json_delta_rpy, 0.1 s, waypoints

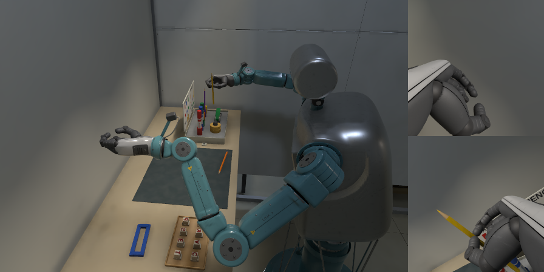R 589 -347 264, 18 97 -15, 98 -18 0, 0, tips 18 37 105, 19 54 107, 6 44 64. L 696 310 358, 90 -43 6, -43 -90 2, 7, tips 18 -31 106, 18 -63 108, 6 -44 74. Base. Camera 213 941 776, 27 -82 -50, -95 -30 -1

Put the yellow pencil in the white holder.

{"right": {"position": {"x": 21.2, "y": -90.0, "z": -6.6}, "rotation": {"roll": 12.3, "pitch": -2.5, "yaw": -11.3}, "thumb": {"thumb_x": 0.4, "thumb_y": 1.9, "thumb_z": -0.9}, "index": {"index_x": 0.3, "index_y": -2.3, "index_z": -1.2}, "middle": {"middle_x": 0.0, "middle_y": 0.0, "middle_z": -0.1}}, "left": {"position": {"x": 0.1, "y": -0.3, "z": -0.4}, "rotation": {"roll": -0.2, "pitch": -0.2, "yaw": 0.1}, "grip": 0.08, "thumb": {"thumb_x": 0.1, "thumb_y": 0.2, "thumb_z": 0.6}, "index": {"index_x": 0.0, "index_y": 0.1, "index_z": -0.1}, "middle": {"middle_x": 0.0, "middle_y": -0.1, "middle_z": 0.2}}, "base": {"forward": 0.1, "left": -0.2, "turn_left": 0.0}}
